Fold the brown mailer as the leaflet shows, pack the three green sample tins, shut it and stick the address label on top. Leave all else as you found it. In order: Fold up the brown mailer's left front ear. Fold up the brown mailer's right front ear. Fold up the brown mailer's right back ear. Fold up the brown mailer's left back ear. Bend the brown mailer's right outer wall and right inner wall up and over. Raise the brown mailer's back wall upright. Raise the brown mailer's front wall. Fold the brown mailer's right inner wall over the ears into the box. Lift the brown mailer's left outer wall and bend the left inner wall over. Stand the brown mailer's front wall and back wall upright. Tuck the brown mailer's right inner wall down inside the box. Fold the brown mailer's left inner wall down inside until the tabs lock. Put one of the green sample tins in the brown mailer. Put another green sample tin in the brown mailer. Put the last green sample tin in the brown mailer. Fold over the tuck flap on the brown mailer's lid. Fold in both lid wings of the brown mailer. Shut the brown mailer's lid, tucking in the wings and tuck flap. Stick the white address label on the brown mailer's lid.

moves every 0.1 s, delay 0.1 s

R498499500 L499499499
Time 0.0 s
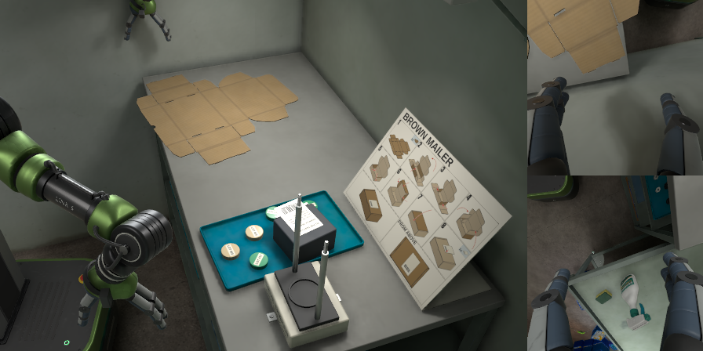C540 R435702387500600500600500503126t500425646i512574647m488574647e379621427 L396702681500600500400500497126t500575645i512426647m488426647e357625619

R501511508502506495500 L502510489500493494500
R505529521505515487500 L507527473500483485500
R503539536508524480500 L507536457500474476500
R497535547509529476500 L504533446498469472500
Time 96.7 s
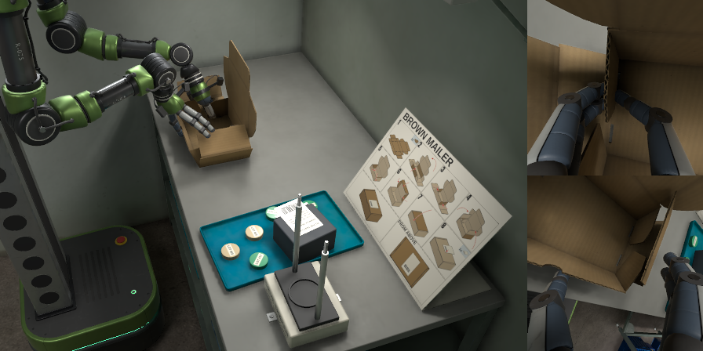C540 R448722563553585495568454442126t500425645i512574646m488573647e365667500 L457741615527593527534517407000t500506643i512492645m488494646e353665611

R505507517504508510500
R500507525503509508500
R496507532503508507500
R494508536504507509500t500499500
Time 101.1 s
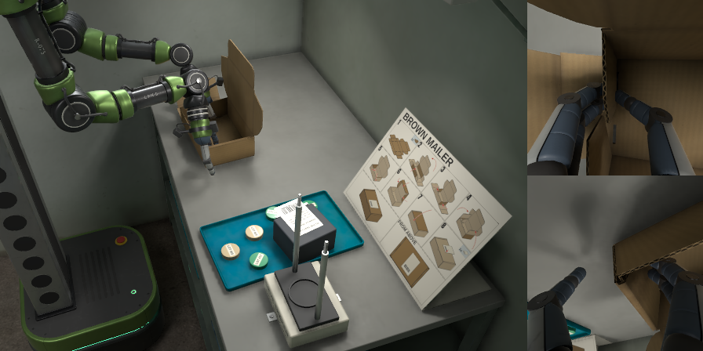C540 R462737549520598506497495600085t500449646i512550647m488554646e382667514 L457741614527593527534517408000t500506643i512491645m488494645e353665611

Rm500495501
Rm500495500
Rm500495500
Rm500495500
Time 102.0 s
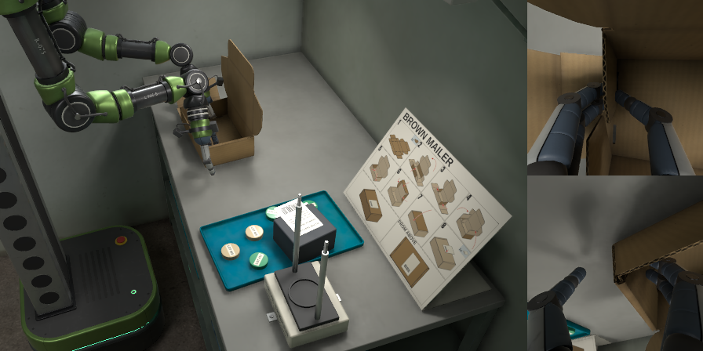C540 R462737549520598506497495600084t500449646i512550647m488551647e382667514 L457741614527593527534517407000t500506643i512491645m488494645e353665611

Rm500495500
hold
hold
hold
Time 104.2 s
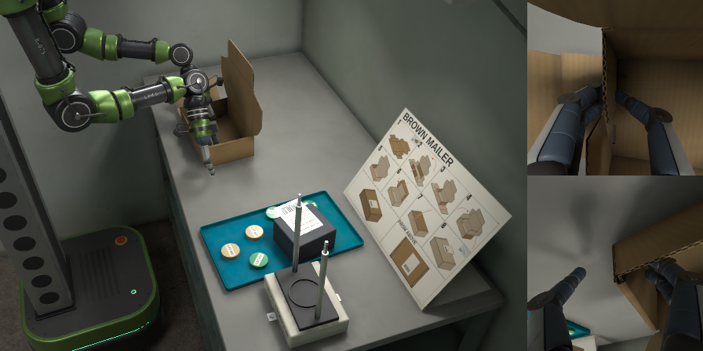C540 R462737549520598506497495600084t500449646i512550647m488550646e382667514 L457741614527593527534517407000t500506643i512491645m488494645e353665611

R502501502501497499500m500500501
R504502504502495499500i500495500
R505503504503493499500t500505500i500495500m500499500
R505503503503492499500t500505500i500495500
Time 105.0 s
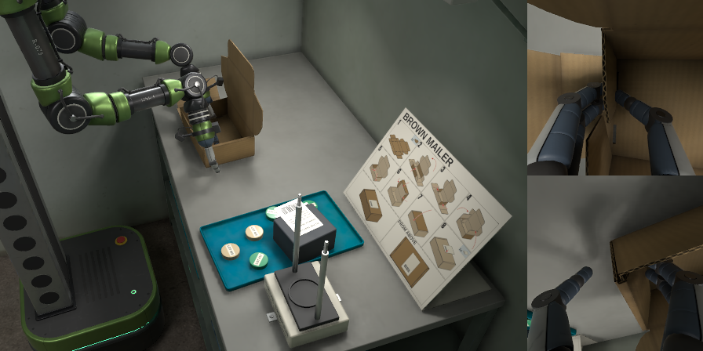C540 R464738550521597514484490598072t500460646i512546646m488551647e380667512 L457741614527593527534517407000t500506643i512491645m488494645e353665611

R503502503502495499500t500505500
R503502503502495499500t500505500
R502502503502495499500t500505500
R502501503502495499500t500505500
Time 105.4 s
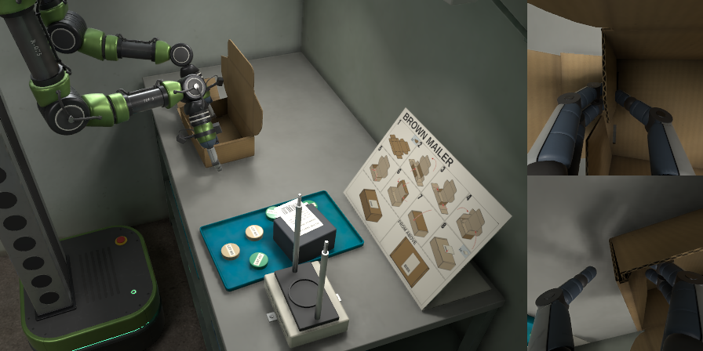C540 R465738551521596518477487597066t500465646i512547646m488551647e379667511 L457741614527593527534517407000t500506643i512491645m488494645e353665611

R502501503501495499500t500505500
R502502503501495499500t500505500
R501502503501495499500t500506500
R501502502502495499500t500506500
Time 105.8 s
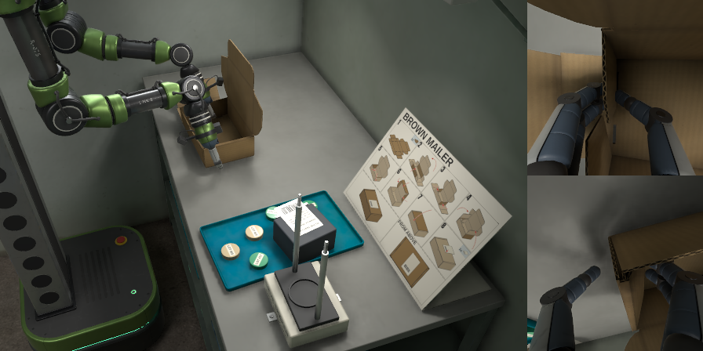C540 R465739552521596521471486595060t500471646i512547646m488551647e379667511 L457741614527593527534517407000t500506643i512491645m488494645e353665611

R501501502502495499500t500506500
R502501503502495499500t500506500
R502501503502495499500t500506500
R502501503502495499500t500506500
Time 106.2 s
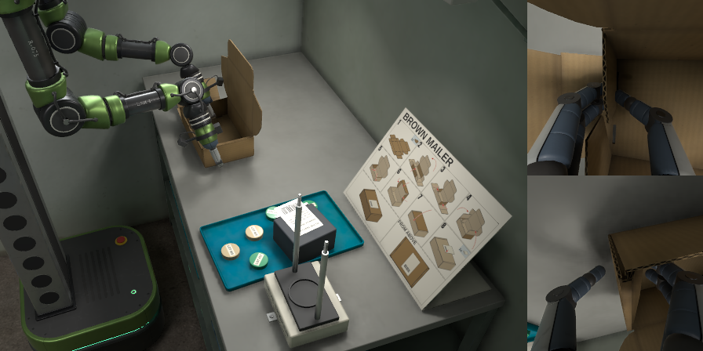C540 R465739553521595524465484592053t500478646i512547646m488551647e377667510 L457741614527593527534517407000t500506643i512491645m488494645e353665611

R501502502502495500500t500506500
R501502502501495500500t500506500
R501502502501495499500t500506500
R501502503501495499500t500506500
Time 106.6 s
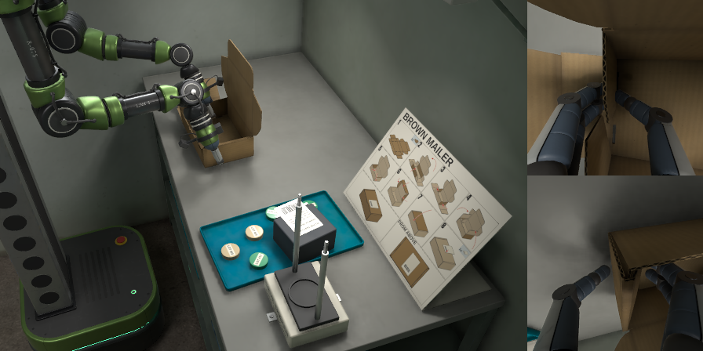C540 R466739553519594528460482590046t500485646i512547646m488551647e377667509 L457741614527593527534517407000t500506643i512491645m488494645e353665611

R500504502t500506500
R500505502t500501499
R500505501t500511494i500489500m500490500
Rt500520488i500479498m500480499
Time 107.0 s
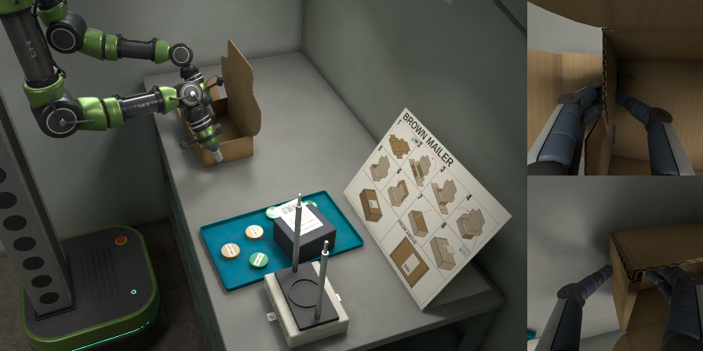C540 R466740554519594529456481588042t500490645i512547646m488551647e376667509 L457741614527593527534517407000t500506643i512491645m488494645e353665611

Rt500526485i500474497m500474498
Rt500522487m500481498
R502500504501500500500t500522489i500479496m500485497 L493517500498500503500
Rt500523489i500480496 L493517499
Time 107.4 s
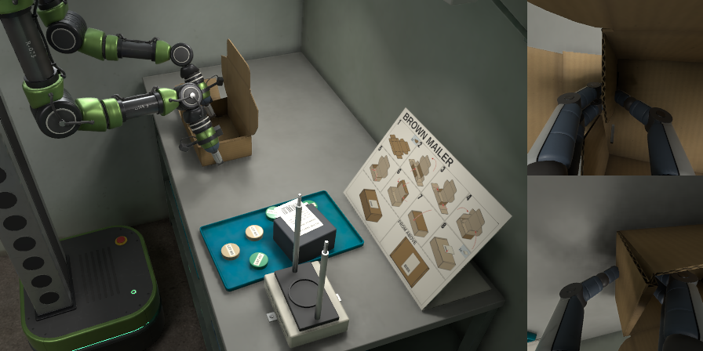C540 R465740553519594529456482588016t500499640i512533646m488531646e376667508 L457741615526593527534517408000t500506643i512491645m488493646e353665611

hold
Ri500486496
Ri500488497
hold
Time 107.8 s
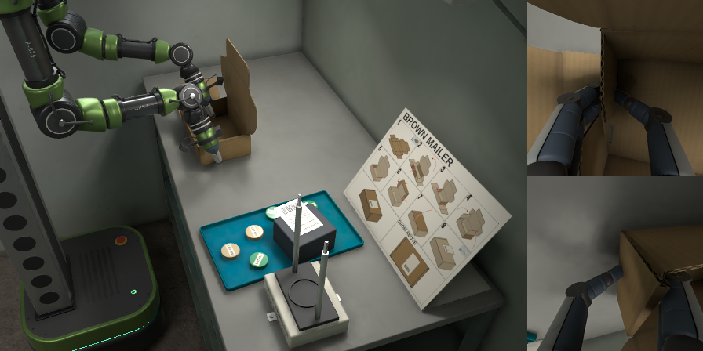C540 R465741553519594529456481588004t500504641i512525645m488525644e376667508 L456741615526593527535518408000t500505643i512490646m488492646e353665611

Rt500517489
hold
Rt500516490
L495516497t500484491i500518493m500516493
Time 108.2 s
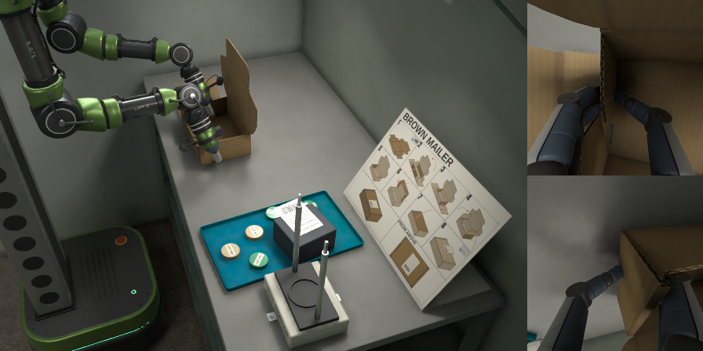C540 R465741553519594529456481588004t500504641i512525645m488525644e376667508 L456741616526593527535518408000t500505643i512490646m488492646e353665611

L496511498t500495498i500506499m500505499
Rm500494499 L497505499t500501500i500499500m500499500
L498500500t500503500i500499500m500498500
Rt500517491i500484496m500488497 L499492500t500504500i500498499m500498500
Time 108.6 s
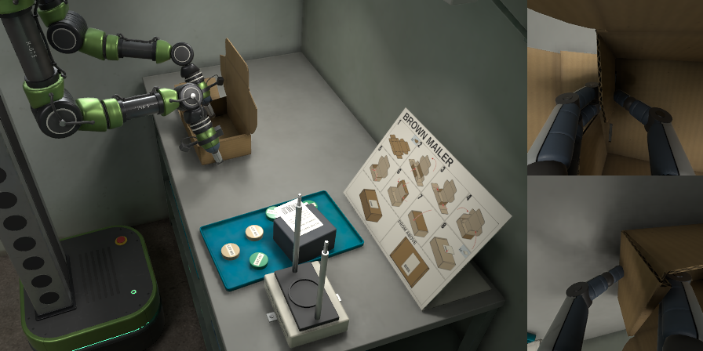C540 R466741553519594529456481588004t500505641i512526645m488525645e376667508 L456741615524593527534517408000t500506643i512487647m488490646e353665611

Ri500483495 L498479499t500505500i500498499m500497499
Rm500486496 L496465498t500517502i500488500m500488500
Ri500481494m500485495 L493453497t500517502i500486500m500487500
Rt500515490i500480494m500484495 L491447499t500513502i500491501
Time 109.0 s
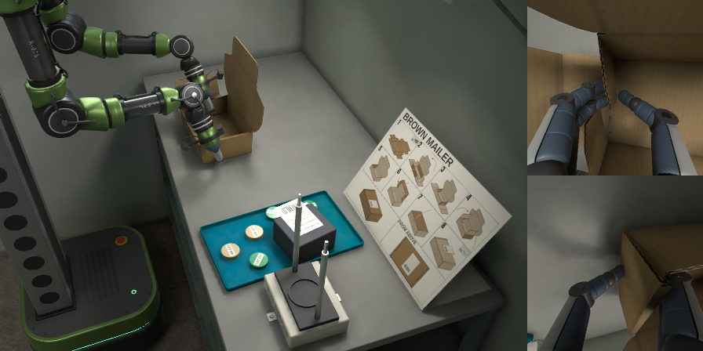C540 R466741554519594530456481588003t500506642i512527645m488526645e376667509 L456734615524594525534516407018t500517644i512481646m488483646e352666611

L488445506
L487446515
L485453525499500500500
Rt500514491 L484462532497500499500
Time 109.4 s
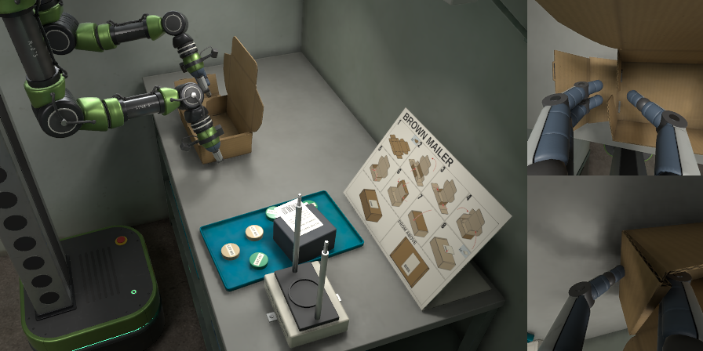C540 R466741554519594530456481588003t500506642i512526645m488526645e376667509 L452715618524594525533516407034t500525645i512475647m488475646e347666611

L483473537492501497500
L482483540487502494500
L482494542482503492500
L483503542479503490500
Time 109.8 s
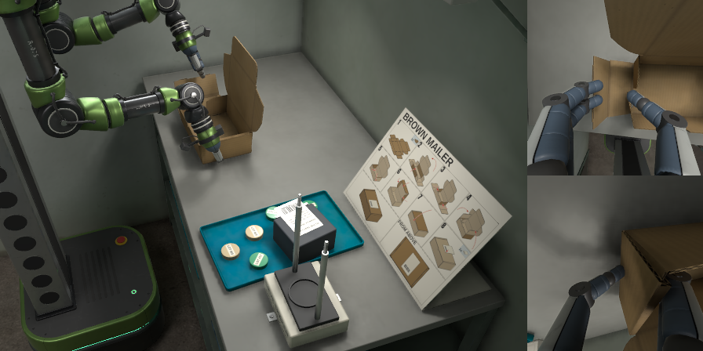C540 R466741554519594530456481588003t500506642i512526645m488526645e376667509 L447706630529595514532504405034t500526645i512475647m488475646e344667613

L486511538479504491500
L488519533480504491500
Rt500513492i500480493 L490530528482505492500
L491537523484505493500
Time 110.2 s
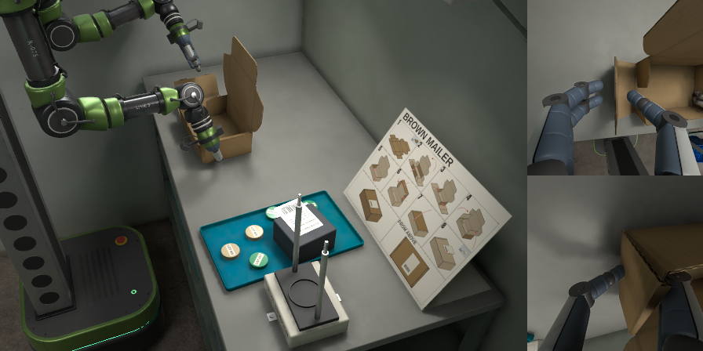C540 R466741554519594530456481588003t500506642i512526645m488526645e376667509 L442710642539591489527478406034t500526645i512475647m488475646e344667617

L494528515489504495500
hold
Lt500501500
L499501499
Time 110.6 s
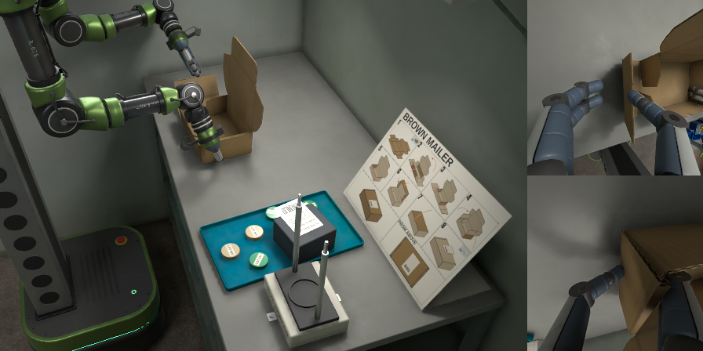C540 R466741554519594529456481588003t500506642i512526645m488526645e376667509 L441719647543587476521464409034t500525645i512475647m488475646e347666622

hold
hold
Rt500512493m500484494
hold
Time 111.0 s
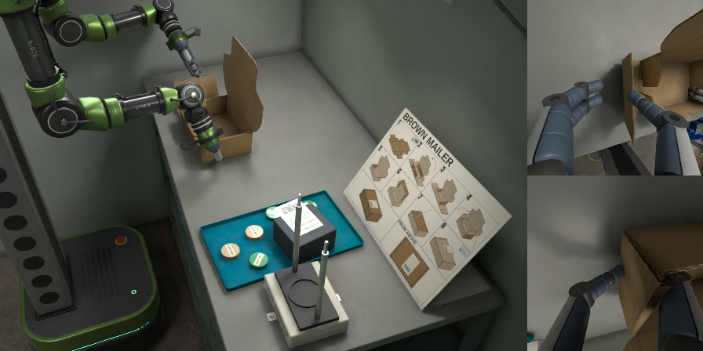C540 R466741554519594530456481588003t500506642i512526645m488526645e376667509 L441719647543587476521465409034t500526645i512475647m488475646e347666622

L498492495502499502500
L497483489504498505500
L496478475510496511500
L496479463515493516500
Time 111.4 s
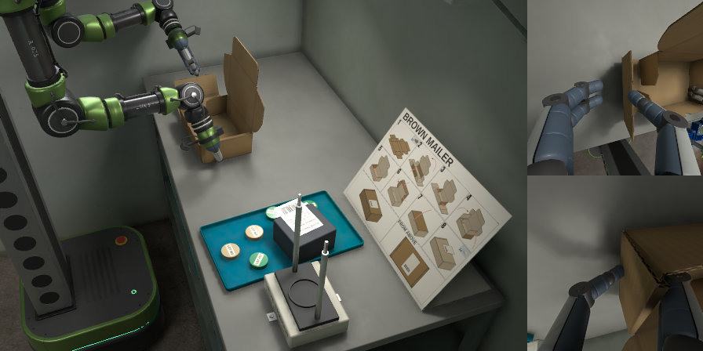C540 R466741554519594529456481588003t500506642i512526645m488526645e376667509 L440716645540589479524468408034t500526645i512475647m488475646e346666620

L498486454517492518500
L501495451515493516500
L503504452511495513500
L503512454507497510500
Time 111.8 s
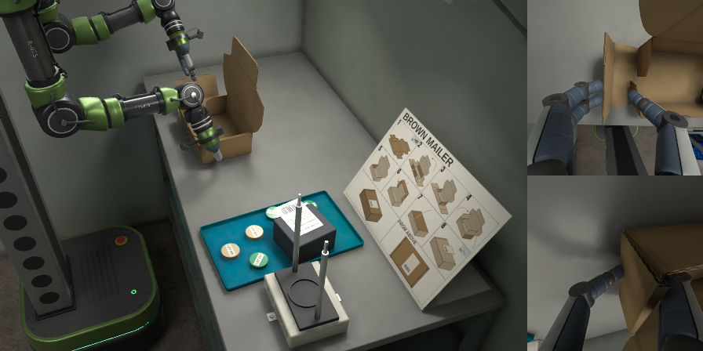C540 R466741554519594529456481588003t500506642i512526645m488526645e376667509 L440712631522598500535492407034t500526645i512475647m488475646e342667614

L503518462504499507500
Rt500511494m500484494 L502523470502500505500
L501529479
L500534486
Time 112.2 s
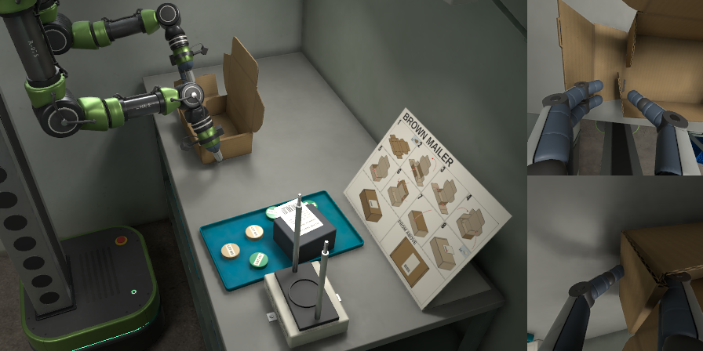C540 R466741554519594529456481588003t500505642i512526645m488526645e376667509 L441719618513599505537500407034t500526645i512475647m488475646e342667612

L501533489
L502527489
L504518484
L507511478
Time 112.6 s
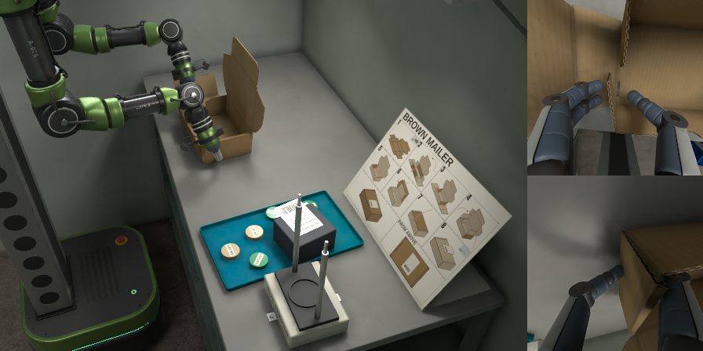C540 R466741554519594529456481588003t500505643i512526645m488526645e376667509 L441730614513599505537500407034t500526645i512475647m488475646e343667612

L509505472
R499499500 L511502468
L508501474
L504500485
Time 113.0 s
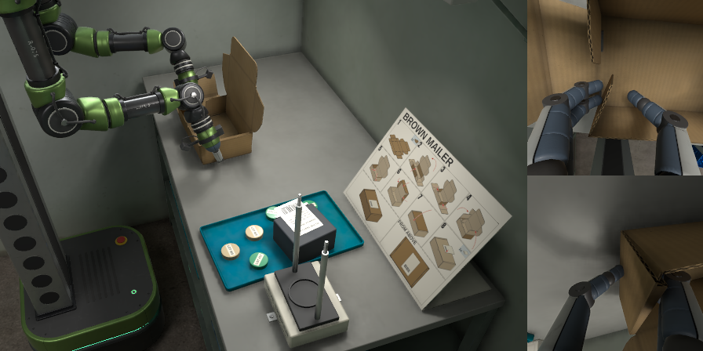C540 R466741554519594529456481588003t500505643i512526645m488526645e376667509 L445732605513599505537500407035t500526645i512475647m488474646e345667611

L498494503
L493487519m500501500
L490480529
L489475532
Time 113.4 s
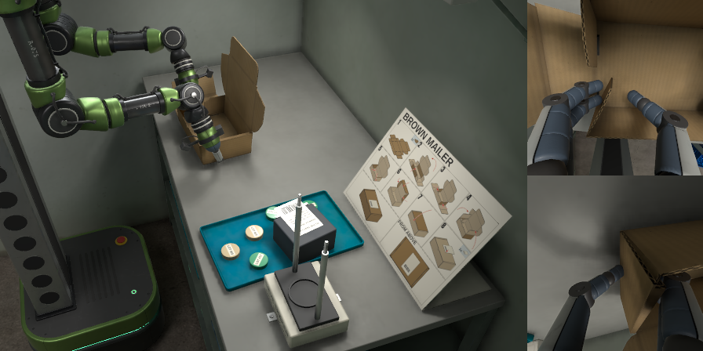C540 R466741554519594529456481588003t500505643i512525645m488526645e376667509 L444730606513599505537500407035t500526645i512475647m488474646e345667611

L492467531
L495459531500500499500
L496459536500500497500
L497464543499500493500
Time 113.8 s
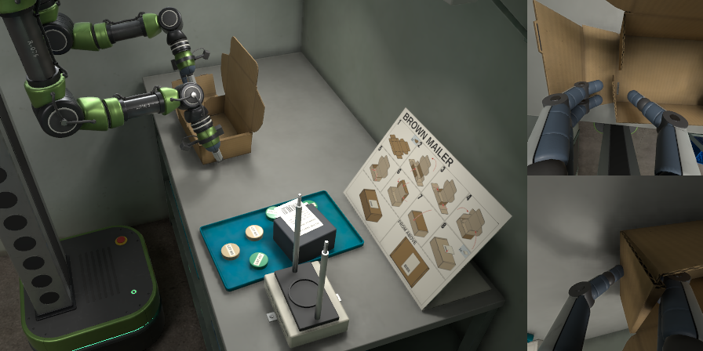C540 R466741554519594529456481588003t500505643i512525645m488526645e376667509 L442718617514599505537499407034t500526645i512475647m488475646e343667612

L496475548498501490500
L495485549496502489500
L493496550494503488500
Rt500512493i500480492m500483493 L492504549493503487500
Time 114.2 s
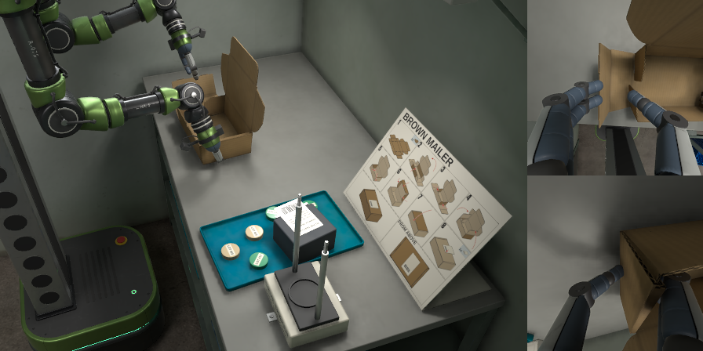C540 R466741554519594529456481588003t500505643i512525645m488526645e376667509 L441710633525597501535492407034t500526645i512475647m488475646e343667614

L492510543492503487500
L494514535491503489500
L495522525489504491500
L496529516487505492500
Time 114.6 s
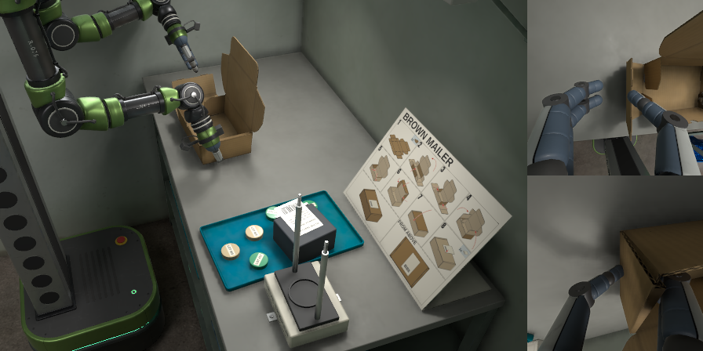C540 R466741554519594529456481588003t500505643i512525645m488526645e376667509 L439714647538592490529477407034t500526645i512475647m488475646e343667617

L497525509490504494500
hold
L499505501498501499500
hold
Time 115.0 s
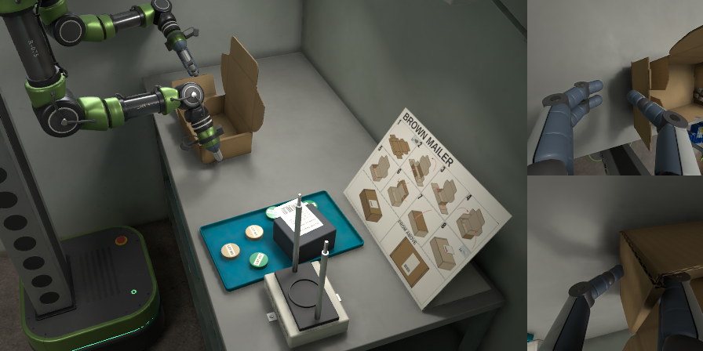C540 R466741554519594529456481588003t500505643i512525645m488526645e376667509 L439721651543587478524465409034t500526645i512475647m488475646e346666622

hold
hold
L499506491499499499500t500506500i500494500m500494500
L499511483496498498500
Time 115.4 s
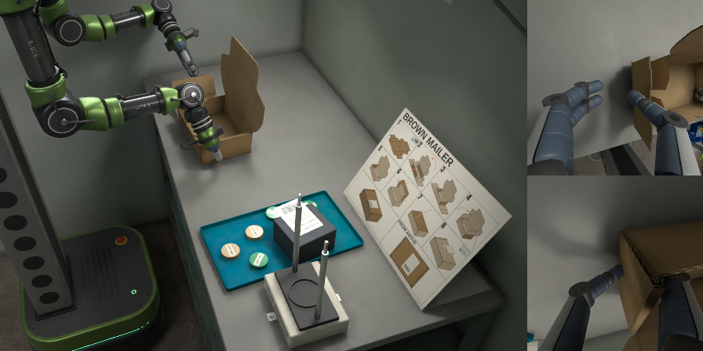C540 R466741554519594529456481588003t500505643i512525645m488526645e376667509 L439721650543587477523465409035t500526645i512475647m488475646e347666622

L501510476494499497500
L506504473493501495500
L510498470492503494500
L513496468491504493500
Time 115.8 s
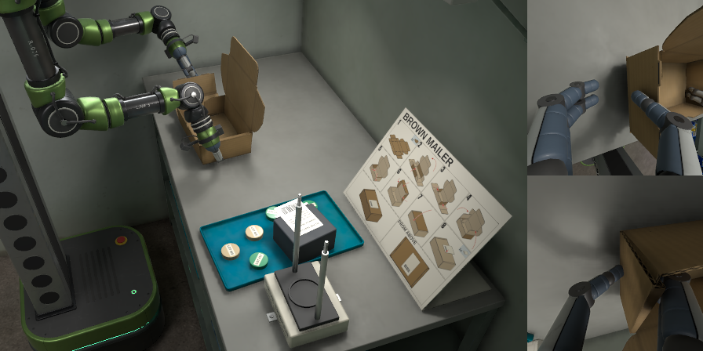C540 R466741554519594529456481588003t500505643i512525645m488526645e376667509 L440724642547584472522458412046t500532645i512469647m488469646e345666620

L514495468491504492500
L515495467491504492500
L515496467492504492500
L515498467494504492500
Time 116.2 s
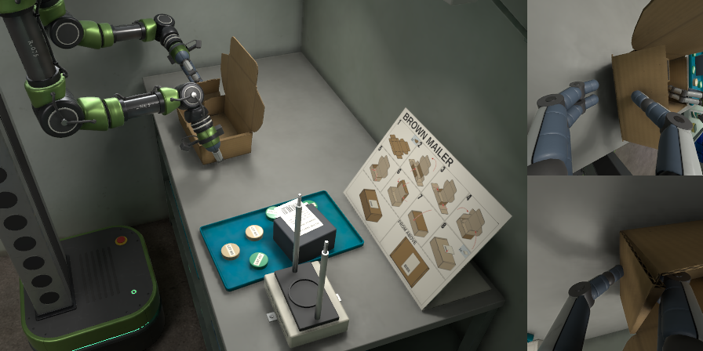C540 R466741554519594529456481588003t500505643i512525645m488525645e376667509 L445723631552576461514447416046t500532645i512469647m488469646e346666619

L514501467499502493500
L513505468504500494500
L511509471511496497500
L509513475517492499500
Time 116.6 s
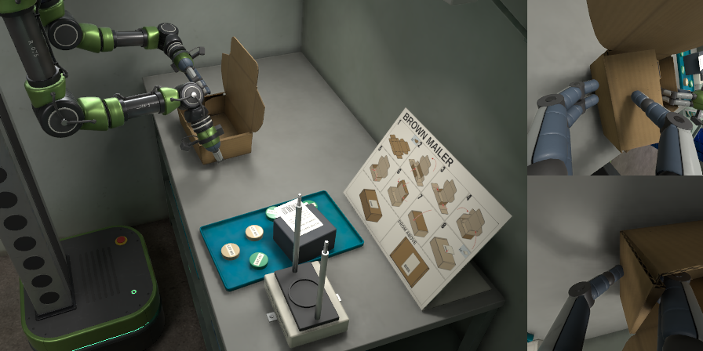C540 R466741554519594529456481588003t500505643i512525645m488525645e376667509 L451723620557572460508446416046t500532645i512469647m488469646e346666618

L505517481525486502500t500501501
L502520487531482504500
L501520495532480504500
L501518501529482503500
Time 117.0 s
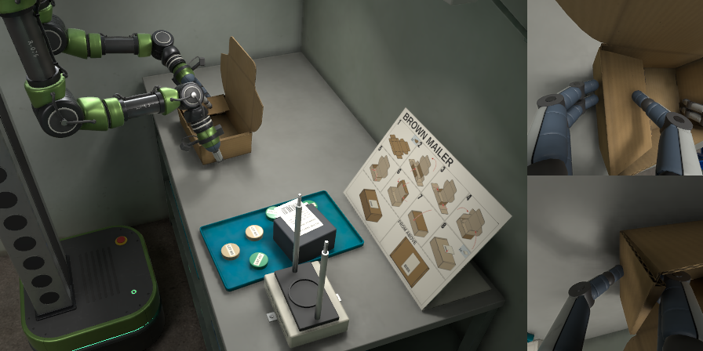C540 R466741554519594529456481588003t500505643i512525645m488525645e376667509 L453730615558581492524474407047t500533646i512469647m488469646e338667611

L501512503519488501500
L501506502510494500500
hold
hold
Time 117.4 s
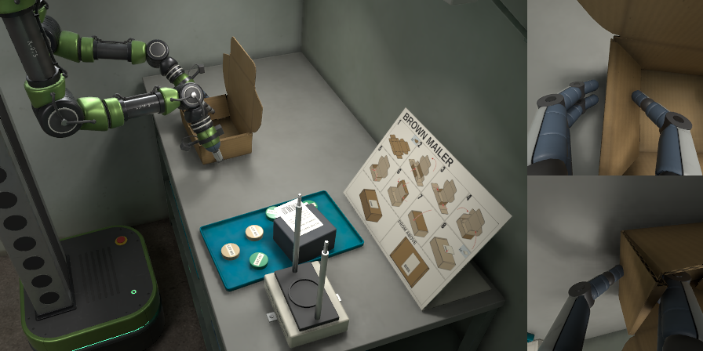C540 R466741554519594529456481588003t500505643i512525645m488525645e376667509 L453733616556581517537494407046t500532646i512469647m488469646e333667610

hold
L508504498502499500500t500499499i500505499m500504500
L517508497504499499500i500513499m500512500
L523510498505499498500t500499500i500512500
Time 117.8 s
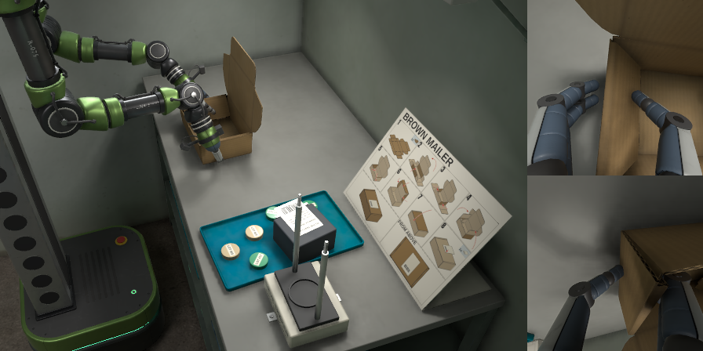C540 R466741554519594529457481588003t500505643i512525645m488525645e376667509 L455734615557580519537496407044t500532645i512471647m488471646e333667610

L522511501506500498500i500512500m500512500
L514510505t500495499i500502499m500503499
Ri500479491 L505510508t500483495i500508496m500510496
L498510511t500473490i500515493m500517493
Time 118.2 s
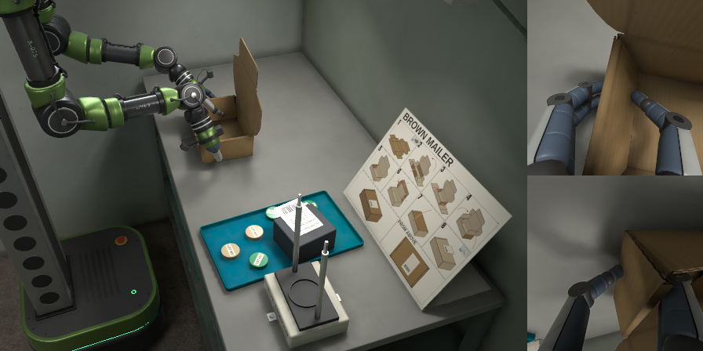C540 R466741554519594529457481588003t500504643i512526645m488524644e376667509 L461737616558578524538500407034t500529645i512479647m488478647e340667610

L496508513t500475490i500517493m500519492
L496505510t500479492i500518494m500519493
Lm500516495
Lt500483494i500512497
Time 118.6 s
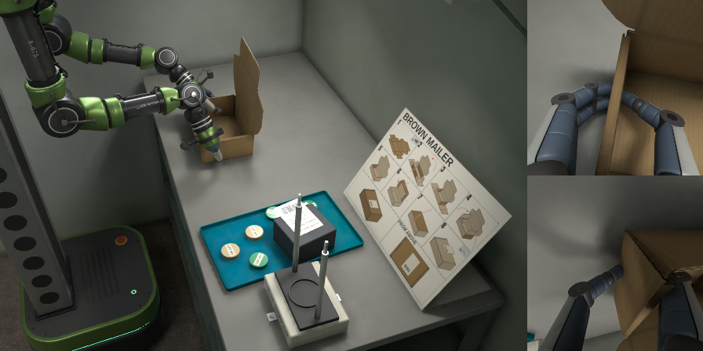C540 R466741554519594529457481588003t500504643i512526645m488524644e376667509 L461739620559577524538501407006t500513640i512492641m488490642e341667611

Lt500484494i500510497m500512497
Lt500483493i500511497m500512497
Lt500482492m500513496
L499510500501503497500i500512496m500514495
L500521499503509490500
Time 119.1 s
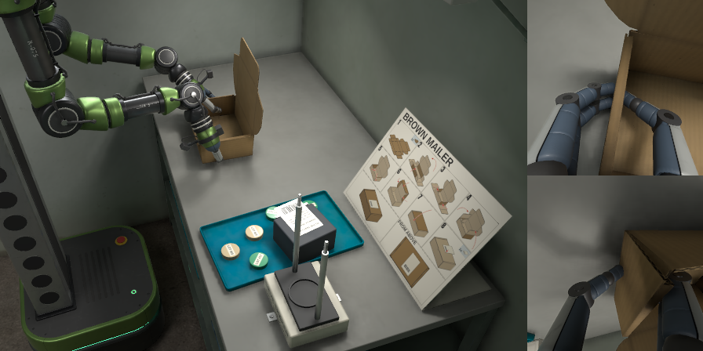C540 R466741554519594529457481588003t500504643i512526645m488524644e376667509 L461739620559577524537501407004t500513641i512493643m488491643e341667611

L500526500504510487500
L498526500t500481491i500514494m500514495
L498524500501504497500
R503502501500500500500 L503502501500500500500
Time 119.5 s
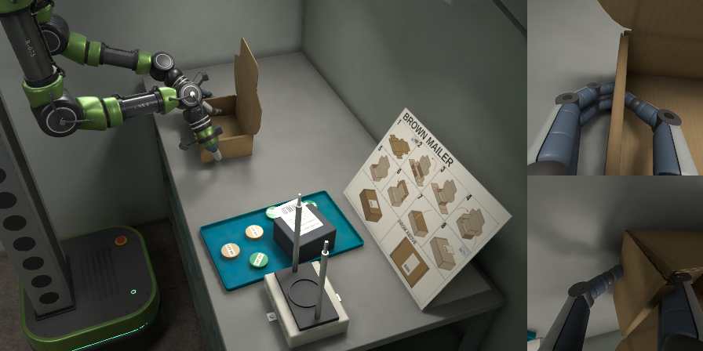C540 R465740554520594529457481588003t500504643i512526645m488524644e376667509 L461739620571567522529500404003t500512641i512493643m488492642e340667611

R503502501
Ri500477490
hold
hold
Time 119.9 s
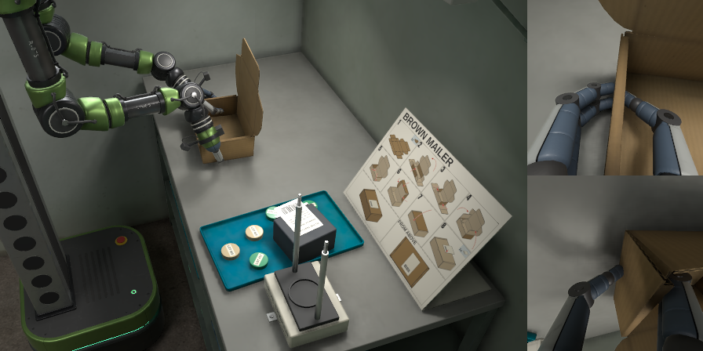C540 R467741554520594529458482589003t500504643i512526645m488524644e376667509 L463739620570568522530501404004t500513641i512493643m488492642e340667611

L498503500t500481491i500513494
L498501500499500501500t500491496i500507497m500507498
L497499500t500500499i500501500m500501500
L497497499t500501500i500498500m500499500
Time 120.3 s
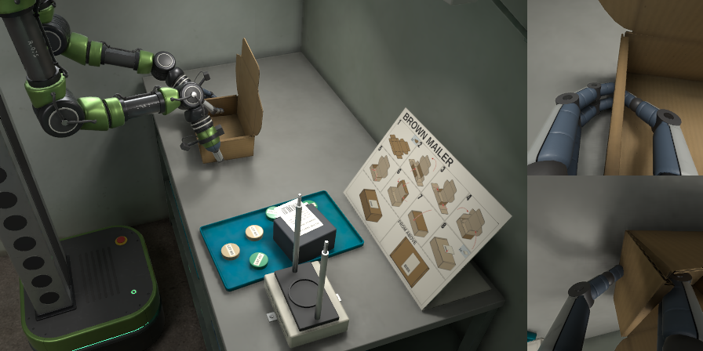C540 R467741554520594529458482589003t500504643i512526645m488524644e376667509 L463739620570568522530501404005t500514642i512492643m488492643e340667611

L496495499t500502500i500497500m500497500
L495493499500500499500t500503500i500496500m500496500
L495492499
Lm500498500
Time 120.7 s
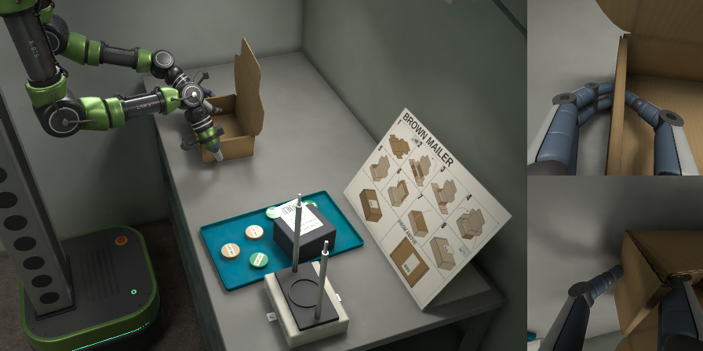C540 R467741554520594529458482589003t500504643i512526645m488524644e376667509 L461738620570568522530501405011t500517642i512489643m488489643e338667611

Lt500498500
hold
hold
hold
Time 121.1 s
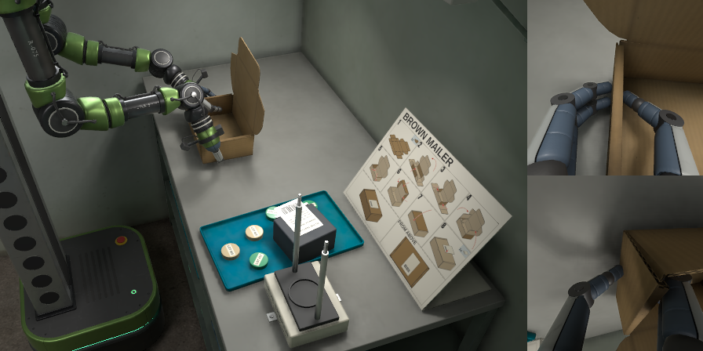C540 R466741554520594529457482589003t500504643i512526645m488524644e376667509 L461737620570568522530500405012t500516642i512487644m488487643e337667610

hold
L498498500
hold
hold
hold
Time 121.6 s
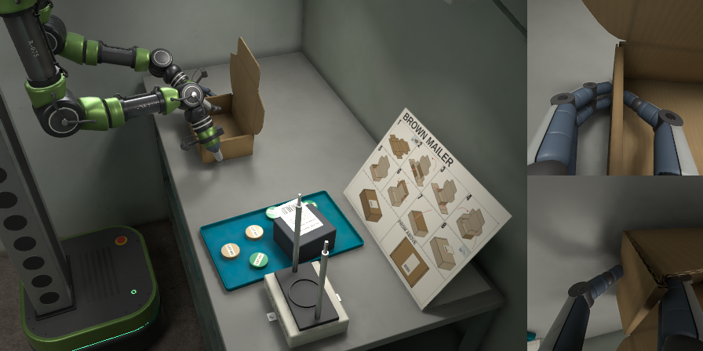C540 R466741554520594529457482589003t500504643i512525645m488524644e376667509 L461736620570568522530500405011t500516642i512487644m488487643e337667610

L499501500t500503500i500496500m500496500
L499502500t500514502i500483502m500484502
L499503500t500516503i500482503m500483503
L499503499t500514503i500485502m500485503
